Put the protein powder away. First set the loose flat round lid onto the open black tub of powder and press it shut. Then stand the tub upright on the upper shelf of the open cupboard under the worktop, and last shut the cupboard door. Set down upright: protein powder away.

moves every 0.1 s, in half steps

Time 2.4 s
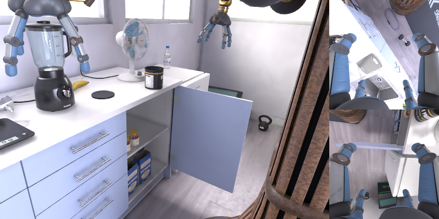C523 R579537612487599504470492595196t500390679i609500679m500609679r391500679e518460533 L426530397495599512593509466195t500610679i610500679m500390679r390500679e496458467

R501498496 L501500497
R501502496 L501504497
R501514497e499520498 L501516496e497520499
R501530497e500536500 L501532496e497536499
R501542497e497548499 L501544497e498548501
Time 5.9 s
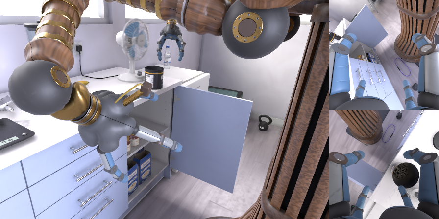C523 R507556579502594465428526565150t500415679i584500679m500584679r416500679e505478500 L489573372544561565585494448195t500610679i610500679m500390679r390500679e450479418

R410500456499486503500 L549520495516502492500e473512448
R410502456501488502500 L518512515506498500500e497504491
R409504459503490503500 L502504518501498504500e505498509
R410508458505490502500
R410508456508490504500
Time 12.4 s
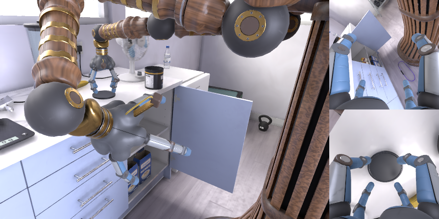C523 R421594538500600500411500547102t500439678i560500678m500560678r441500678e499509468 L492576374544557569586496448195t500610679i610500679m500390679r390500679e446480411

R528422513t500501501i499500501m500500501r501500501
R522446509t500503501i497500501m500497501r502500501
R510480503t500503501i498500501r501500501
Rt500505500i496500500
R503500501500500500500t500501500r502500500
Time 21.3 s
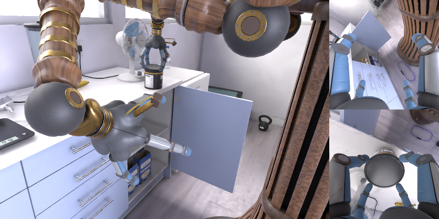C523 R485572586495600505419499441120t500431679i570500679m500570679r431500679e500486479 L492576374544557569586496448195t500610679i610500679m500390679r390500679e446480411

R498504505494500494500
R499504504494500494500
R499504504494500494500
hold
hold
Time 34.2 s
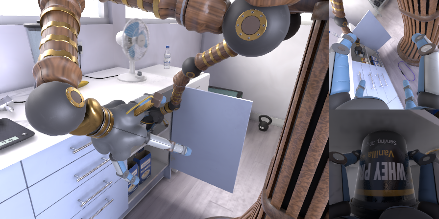C523 R466683612421559514446443438116t500413678i584504680m502549677r450500677e539562536 L493576374544557569586496448195t500610679i610500679m500390679r390500679e446480411

R501504497t501506501i493496501m500499500r501500500
Rt500499500i501500500m501500500r501500500
Rt500499500i502499500m500500499r500500499
Rt500498500i502498500m500501500r499500500
Rt500498500m500502500r498500500
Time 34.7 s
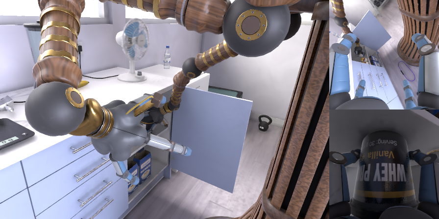C523 R466684612421560514446443438121t500410678i587506679m502551677r448500677e539562536 L493576374544557569586496448195t500610679i610500679m500390679r390500679e446480411

Rt500496500i505498501m500506501r494500501
Rt500493500i513496500m499521501r479499501
Rt500489500i520495499m499535501r464499500
Ri515497499m499535500r465499500
Rt500498500i506498499m499524500r477500500
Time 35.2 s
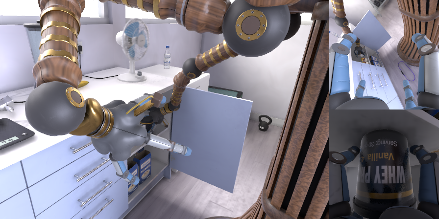C523 R466684612421559514446443438164t500399678i606501679m501582679r417500679e540563536 L493576374544557569586496448195t500610679i610500679m500390679r390500679e446480411

Rt500504501i498499500m499510500
R504496499t500505500
R514486497t500505500i498500500
R526474495t500505500i497500500
R535464492i497500500
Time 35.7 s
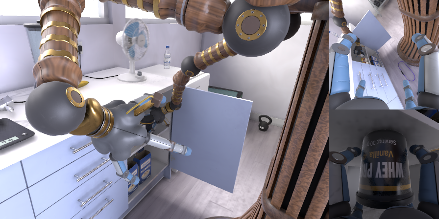C523 R469682611421559514446443438168t500405679i603500679m500593679r407500679e536559535 L493576374544557569586496448195t500610679i610500679m500390679r390500679e446480411

R545460490i496500499
R561454487i496500500
R579450482i496500500
R585448471i496500500
R586452461i495500500
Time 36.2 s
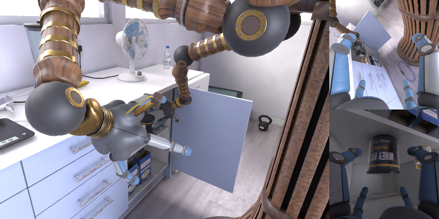C523 R487669607421559515446443438166t500407679i597500679m500592679r407500679e526546533 L493576374544557569586496448195t500610679i610500679m500390679r390500679e446480411

R584456451
R584460444t500501500i499500500m500498500r502500500
R581464441t500506500i495500500m500493500r508500500
R580464439t500511500i489500500m500489500r512500500
R580464439t500510500i489500500m500488500r512500500
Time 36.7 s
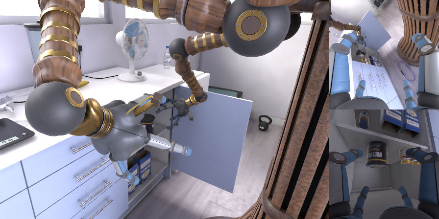C523 R509658592421560515445443438154t500413679i589500679m500587679r413500679e520538529 L493576374544557569586496448195t500610679i610500679m500390679r390500679e446480411

R581460441499500503500t500507500i489500500m500488500r512500500
R577448449496504501500t500504500i488500500m500488500r512500500
R573436461492506503500t500504500i488500500m500488500r512500500
R563422475489512504500t500506500i488500500m500488500r512500500
R554412489485516505500t500508500i488500500m500488500r512500500
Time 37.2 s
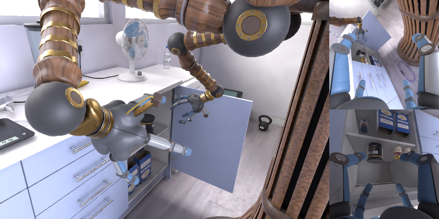C523 R529643580422559518442440445127t500422679i572500679m500569679r431500679e518530530 L493576374544557569586496448195t500610679i610500679m500390679r390500679e446480411

R545404501485518505500t500509500i488500500m500488500r512500500e500436523
R543402506483520506500t500510500i488500500m500489500r511500500e500428523
R542402510483522506500t500512500i495500500m500495500r505500500e504428524
R543402514483520506500t500512500i495500500m500496500r504500500e509426526
R547404519482518504500t500501500m500497500r503500500
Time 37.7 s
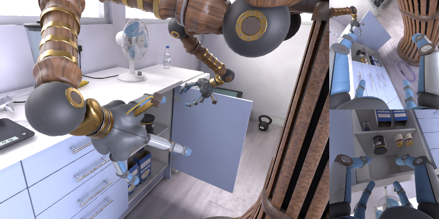C523 R540617581423559524436431467098t500439679i559500679m500556679r444500679e518511536 L493576374544557569586496448195t500610679i610500679m500390679r390500679e446480411

R553410530482518502500t500505499i487500498m500488498r512500498
R557420541481516500500t500504500i497500500m500499500r501500500
R563430552480512499500t500508499i493500498m500494498r506500498
R567444561482508498500t500503501i504500501m500505501r495500501
R568456571483506495500t500501500
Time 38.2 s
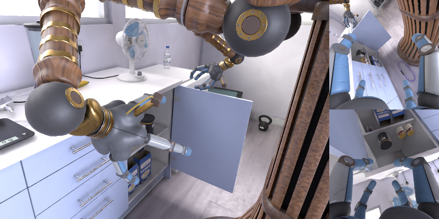C523 R556596593427564524432428488085t500446679i551500678m500550678r450500678e527494546 L493576374544557569586496448195t500610679i610500679m500390679r390500679e446480411

R568470577483502493500i504500501m500505501r495500501
R567480580483498493500
R569492579485498493500e570486560
R569500579487498492500e577488560
R570520570487498492500
